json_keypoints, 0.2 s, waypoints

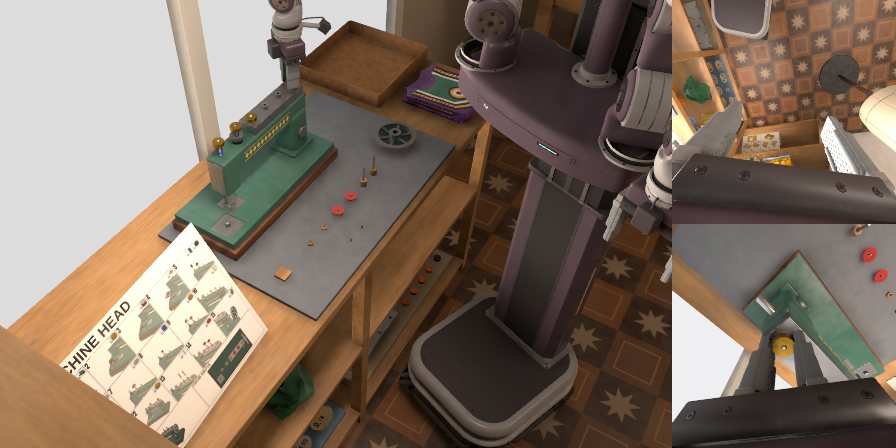R 333 -546 258, 1 -1 -100, 21 98 -1, 25. L 294 358 432, 0 0 -100, 0 100 0, 94. Base. Camera 1072 623 1230, -41 -55 -73, -80 60 -1
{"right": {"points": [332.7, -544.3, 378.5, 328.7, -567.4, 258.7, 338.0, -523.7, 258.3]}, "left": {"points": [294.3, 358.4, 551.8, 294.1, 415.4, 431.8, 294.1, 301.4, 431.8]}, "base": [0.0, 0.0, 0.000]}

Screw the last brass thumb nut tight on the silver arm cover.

{"right": {"points": [332.2, -544.6, 377.3, 326.6, -553.0, 257.3, 339.2, -537.5, 257.3]}, "left": {"points": [294.0, 358.6, 551.7, 293.9, 415.6, 431.7, 293.9, 301.6, 431.8]}, "base": [0.1, 0.0, 0.000]}
